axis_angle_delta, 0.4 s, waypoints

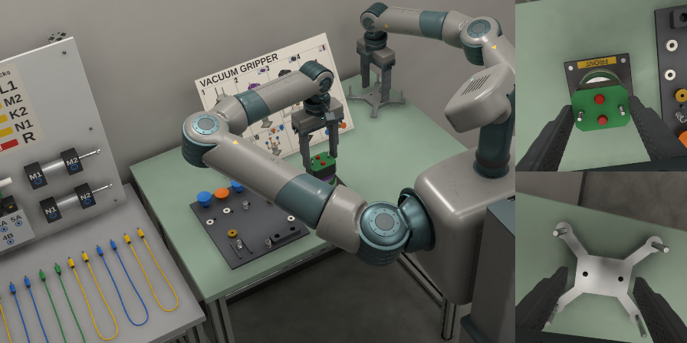R 802 -153 40, 0 0 -100, -99 -16 0, 86. L 517 171 116, 0 0 -100, -9 100 0, 71. Base. Camera -773 725 1355, 71 -21 -67, -37 -92 -11

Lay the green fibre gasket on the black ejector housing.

right position: 0.0 0.0 0.1
left position: 0.1 0.0 0.0; rotation: -0.76 -0.65 -0.02 0.3; gripper: 8.6
base: 0.0 0.0 0.0
